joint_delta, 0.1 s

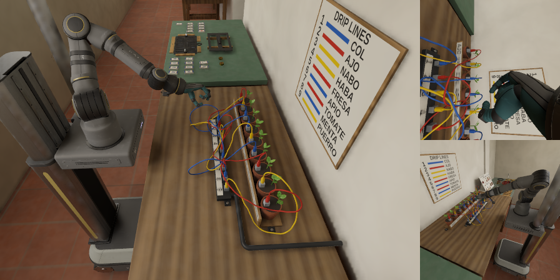R joints -110 44 -96 143 -33 -28 30, 468 97 1035, 55 -34 -76, 75 61 26, 12, tips 14 22 90, 14 57 92, 5 36 62. Torso joints 594. Base. Camera 447 -712 1613, 3 71 -70, 100 -5 0

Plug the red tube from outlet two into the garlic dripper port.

R511518505515506476483501t500500500i500500500m500500499 B500500500
